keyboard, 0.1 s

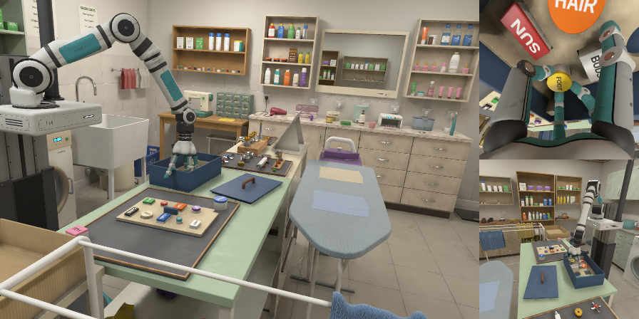R -214 467 1351, 1 98 -20, 96 -7 -28, 38, tips 0 -27 147, 91 -30 145, 16 22 146, -15 21 147, -95 -30 143. Base. Camera 519, 2 27 96, 100 -7 0

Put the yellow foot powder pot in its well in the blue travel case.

> x15 thumb 0 -1 1 ring 1 1 1
